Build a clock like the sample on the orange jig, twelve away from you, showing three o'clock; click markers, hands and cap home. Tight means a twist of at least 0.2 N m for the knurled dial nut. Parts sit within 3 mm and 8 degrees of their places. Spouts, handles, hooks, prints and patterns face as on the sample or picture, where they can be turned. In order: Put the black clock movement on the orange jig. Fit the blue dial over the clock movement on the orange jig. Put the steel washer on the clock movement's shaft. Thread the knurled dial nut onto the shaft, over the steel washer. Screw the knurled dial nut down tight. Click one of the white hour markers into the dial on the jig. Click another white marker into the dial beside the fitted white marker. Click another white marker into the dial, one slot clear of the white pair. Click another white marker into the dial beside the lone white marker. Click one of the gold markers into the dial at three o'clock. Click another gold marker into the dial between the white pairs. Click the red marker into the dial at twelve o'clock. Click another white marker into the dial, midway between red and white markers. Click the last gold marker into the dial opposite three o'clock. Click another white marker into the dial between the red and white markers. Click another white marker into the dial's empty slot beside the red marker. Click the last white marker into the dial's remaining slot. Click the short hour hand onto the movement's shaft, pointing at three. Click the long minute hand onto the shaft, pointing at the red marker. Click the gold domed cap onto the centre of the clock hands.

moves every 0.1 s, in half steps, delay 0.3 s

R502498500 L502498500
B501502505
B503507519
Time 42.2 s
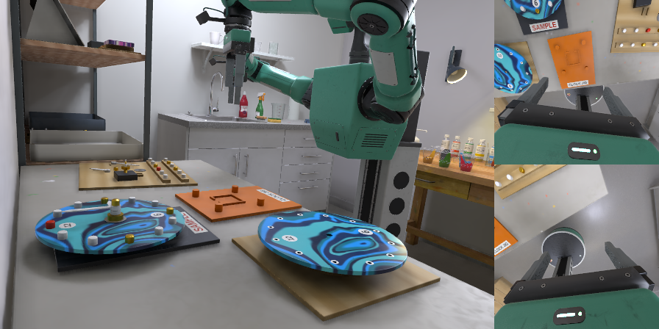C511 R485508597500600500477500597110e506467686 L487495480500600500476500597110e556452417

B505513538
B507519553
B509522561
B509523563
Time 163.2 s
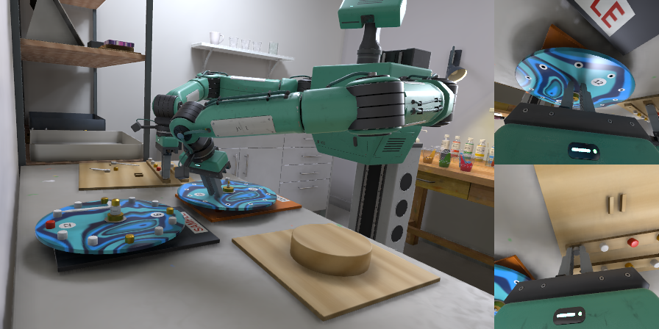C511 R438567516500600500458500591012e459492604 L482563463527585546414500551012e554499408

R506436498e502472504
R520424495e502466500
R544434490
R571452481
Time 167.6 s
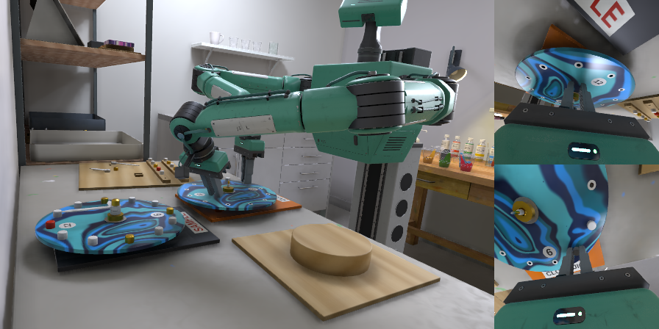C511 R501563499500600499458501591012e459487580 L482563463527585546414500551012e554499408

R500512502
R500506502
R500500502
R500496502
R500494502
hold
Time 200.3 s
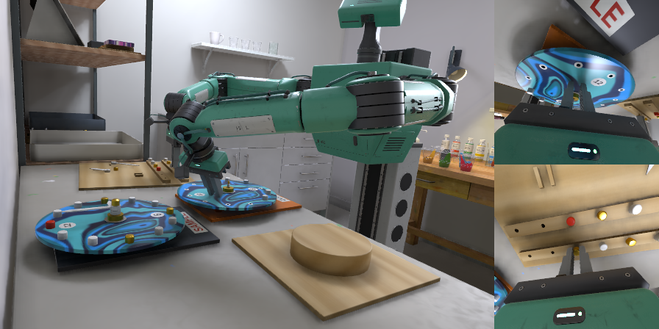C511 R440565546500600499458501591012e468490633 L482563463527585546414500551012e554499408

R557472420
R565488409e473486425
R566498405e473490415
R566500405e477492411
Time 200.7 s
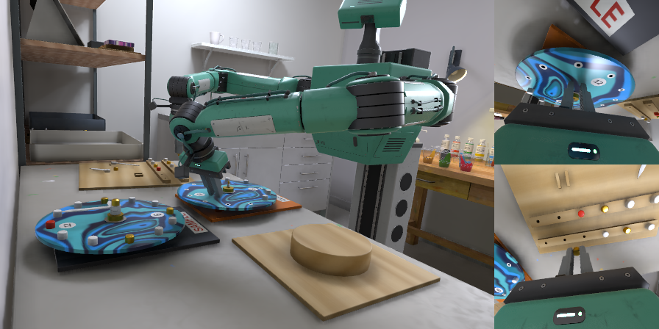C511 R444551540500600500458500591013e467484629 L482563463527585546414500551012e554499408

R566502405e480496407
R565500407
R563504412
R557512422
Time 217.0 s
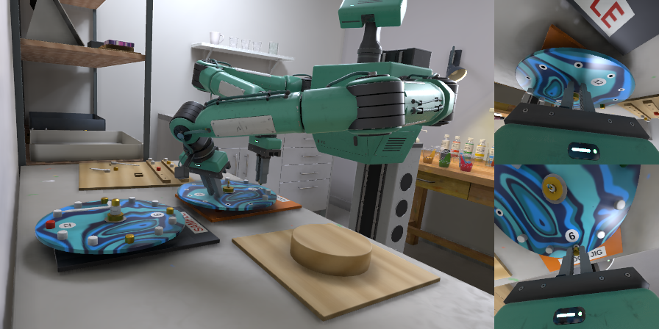C511 R512559490500600500458500591012e462484566 L482563463527585546414500551012e554499408

R500514500
R500512502
R500510502
hold
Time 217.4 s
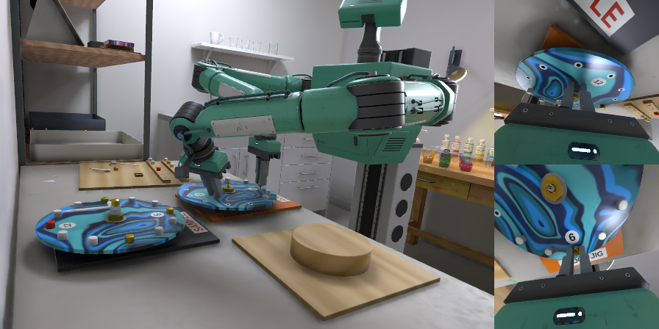C511 R512561490500600500458500591012e462485566 L482563463527585546414500551012e554499408

hold
hold
hold
R500500502500500500513
hold
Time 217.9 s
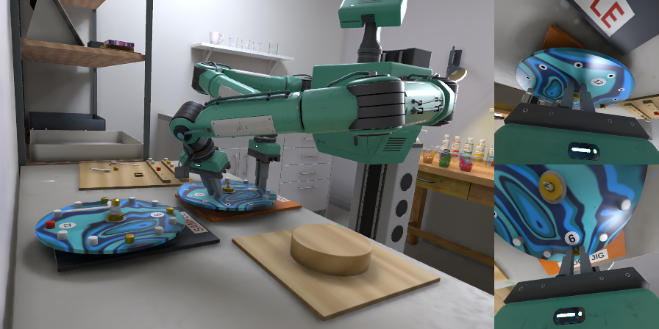C511 R512563490500600500458500591012e462486566 L482563463527585546414500551012e554499408

hold
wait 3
R500496500
R500490500
R500484500
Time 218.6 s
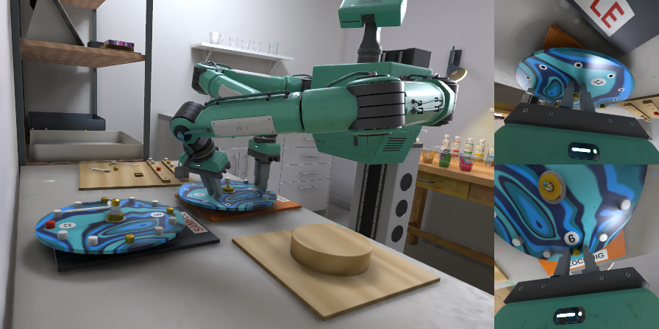C511 R511563490500600500458500591025e462486566 L482563463527585546414500551012e554499408

R502482500
R502484500
hold
hold
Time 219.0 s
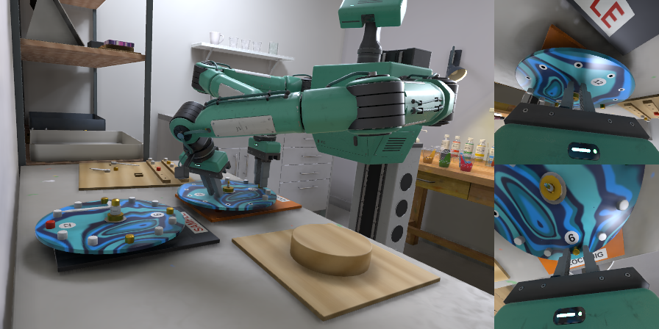C511 R511561490500600500458500591025e462486566 L482563463527585546414500551012e554499408

R500500500500500500482
hold
hold
hold
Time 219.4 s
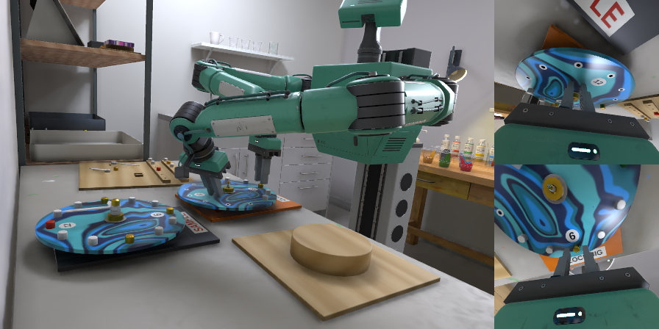C511 R512559490500600500458500591025e462484566 L482563463527585546414500551012e554499408

hold
R500506502
R500514502
R500522502
R500526500
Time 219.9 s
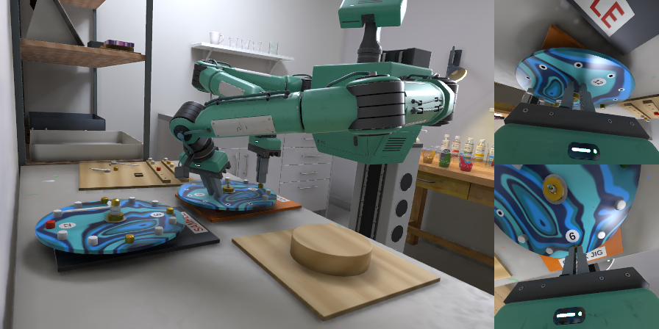C511 R512559490500600500458500591004e462484566 L482563463527585546414500551012e554499408

R500532500
R500538502
R500540502
hold
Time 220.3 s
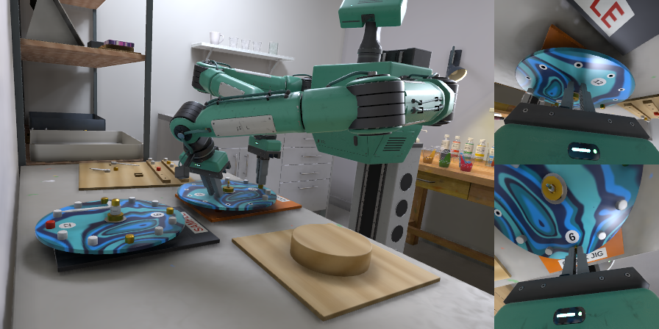C511 R512561490499600499458501591004e462485566 L482563463527585546414500551012e554499408

hold
R500526502 L504498500
R500510502 L504484500500500500500
R500486502 L508466500500500506500
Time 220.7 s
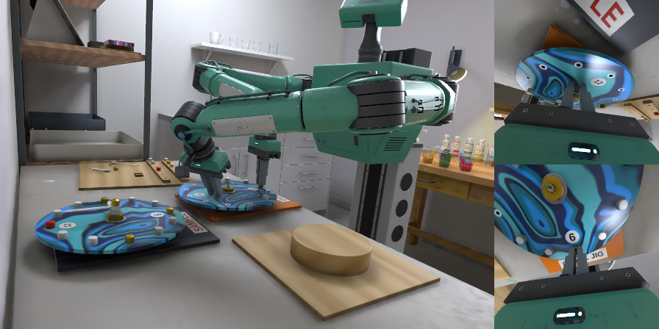C511 R512561490499600499458501591003e462486566 L482563463527585546414500551012e554499408

R498458502502500500526 L514452501500500512500
R488442510500500500500 L526464503501502524500
R469442523 L534486505501504534500
R439464538e491480566 L538502503500504540500
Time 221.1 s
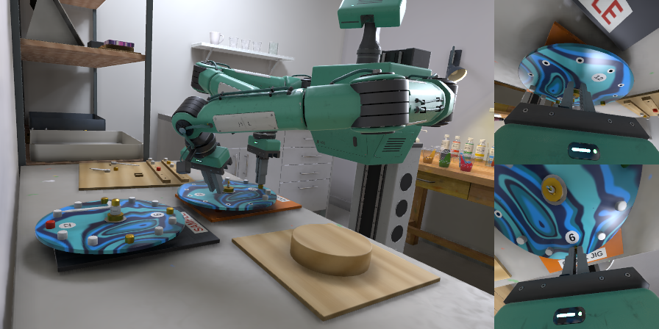C511 R511559490500600500458500591004e462485566 L483559463525585546414498551012e555498407

R416484551e489488586 L536504503500502540500
R404496560 L536504503499502538500
R402500562 L536504503499502538500e573504463
R402500562 L536502501498502540500
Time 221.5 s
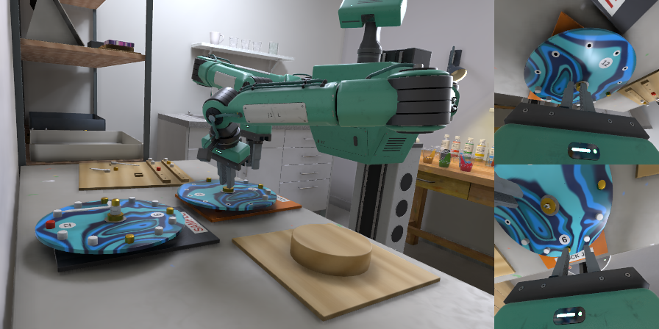C511 R502550495500600500458500591029e461480575 L489556463504589545418477553012e567495397

R402500560 L536500501498504540500
R404500560 L536500505493504538500
R402500560 L532500509487504537500
R402500560e510504564 L525500515479502531500
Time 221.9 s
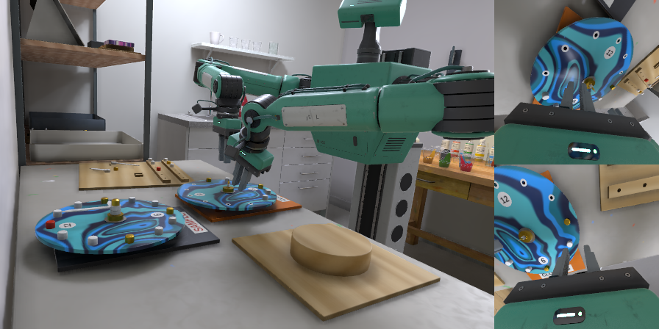C511 R481549508500600500458500591029e459480595 L496557464479587544429456554012e583496389

R400500560e512500558 L517500519473502527500
R400498560 L507500524467502521500
R404498560 L503500526462502513500
R402498560 L497498526460500512500
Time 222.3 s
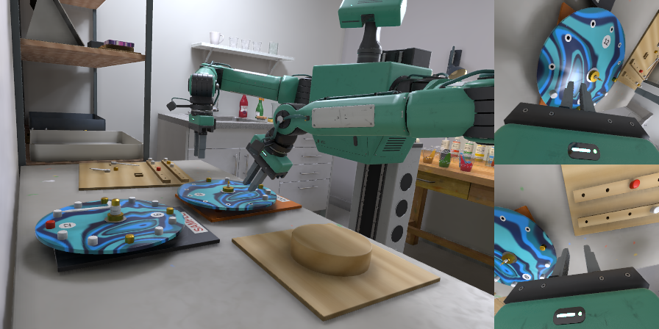C511 R463550518501600500458500591029e461482611 L502557465461584537441446560012e594496386

R404502558 L497496526460500512500
R416512551 L497496526460500510500
R433526541 L499496526460500508500e414476543
R457544528 L499496526460500508500
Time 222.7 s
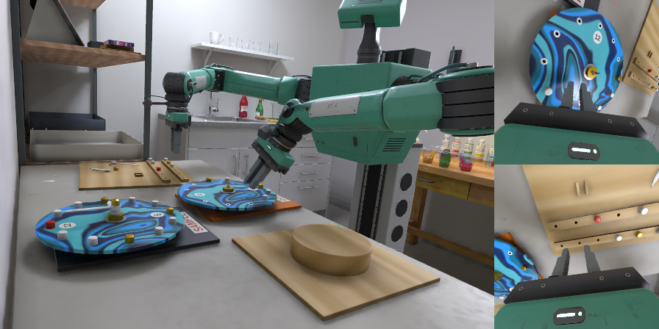C511 R442550531501600500458500591029e464483621 L503557470451586516448457574012e585494389

R478552513 L499496528460500508500
R494544504 L499496526460498508500
R502528500 L499496524462498507500
R504512500 L501510520470500505500
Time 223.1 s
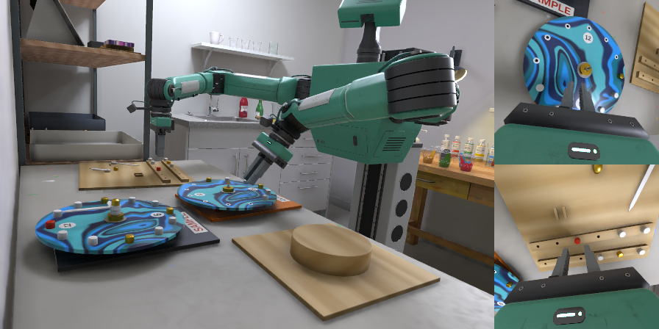C511 R427557540501600500458500591029e464487624 L502556477445583489451479584012e568490397

L503522514480500503500
L502528506490500500500e475510525
L502526502
L502522500
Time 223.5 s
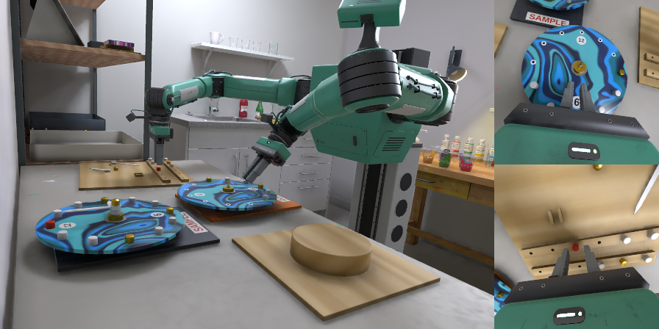C511 R426562541500600500458500591029e464490624 L501557482442575469451498587012e551488410

L504520500500500500500
L504516500
L504520500
L504522500
